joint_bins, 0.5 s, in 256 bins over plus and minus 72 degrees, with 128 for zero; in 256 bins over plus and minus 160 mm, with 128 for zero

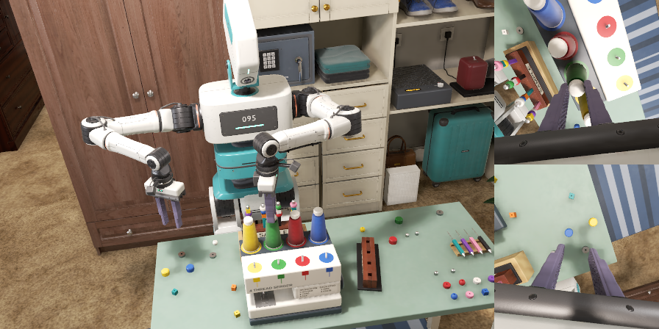R joints 121 75 -122 130 -85 84 -97, 336 -312 232, 0 0 -100, -50 -86 0, 44. L joints 102 13 -90 83 -79 94 -35, 470 19 310, 0 0 -100, 96 -26 0, 28. Torso joints 396. Base. Camera 1663 -105 1270, -84 5 -54, 11 99 -9

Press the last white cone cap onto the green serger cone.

128 128 128 128 128 128 128 88 128 128 128 128 128 128 128 89 128 128 128 128
